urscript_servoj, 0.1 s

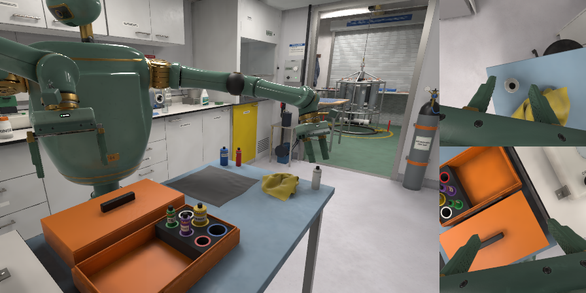R joints -59 147 62 125 103 -79 115, 428 -128 199, 34 0 -94, 0 -100 1, 110. L joints 81 60 -84 49 117 -69 -5, 583 570 114, 40 -6 -91, -16 -99 0, 54. Torso joints 388. Base. Camera 1013 -168 391, -77 57 -29, 59 80 0
servoj([-1.0218, 2.5614, 1.0809, 2.1848, 1.8001, -1.3844, 2.0006]) # right
rq_move(0) # right
servoj([1.4210, 1.0503, -1.4726, 0.8544, 2.0490, -1.2058, -0.0874]) # left
rq_move(129) # left
set_torso([0.388])
set_base([0.000, 0.000, 0.0000])

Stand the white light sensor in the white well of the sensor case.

servoj([-1.0185, 2.5607, 1.0820, 2.1864, 1.8035, -1.3858, 2.0007]) # right
servoj([1.3942, 1.0154, -1.5308, 0.8009, 2.0853, -1.1243, -0.1517]) # left
set_torso([0.387])
set_base([0.000, 0.000, -0.0001])
